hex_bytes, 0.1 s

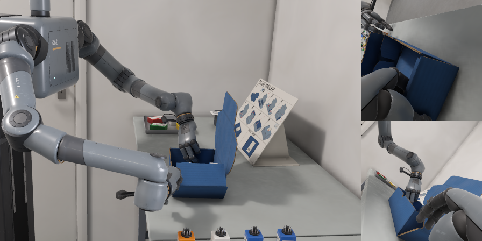R -10 536 1165, 18 77 62, 20 -64 74, 46, tips 17 16 124, 26 78 125, 6 78 125, -13 41 67. L 77 565 1505, 45 89 4, 15 -12 98, 3, tips 18 -38 123, 25 -60 123, 6 -56 122, -14 -43 56. Base. Camera 600, 1 27 96, 100 -5 0

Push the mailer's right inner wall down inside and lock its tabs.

80080080080080080085D8008008008008008008008008008008008008008008008197FA836FFF800800800800800800800800800800800800800800800
